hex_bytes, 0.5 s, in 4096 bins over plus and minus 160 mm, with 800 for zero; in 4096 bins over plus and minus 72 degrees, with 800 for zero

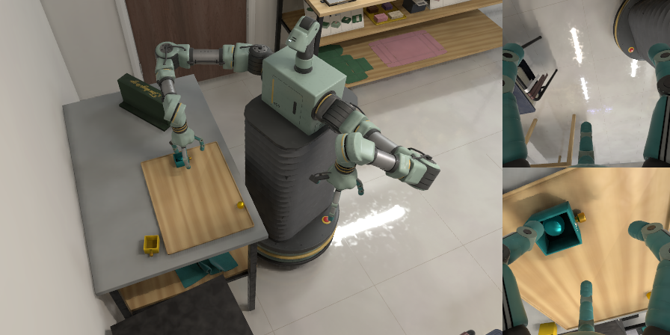R -245 1399 1165, 12 99 -5, 88 -13 -45, 106, tips 0 -61 147, 53 30 147, -53 31 147. L 280 1157 797, 0 100 0, -67 0 75, 142, tips 0 82 147, 71 -41 147, -71 -41 147. Base. Camera 1467, 1 79 62, 100 -1 0

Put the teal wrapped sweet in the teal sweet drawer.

7FA81F8DA7FA7FD7D64028008008008008008008008008008017FB802800800800000800800800800800800800800800800800800
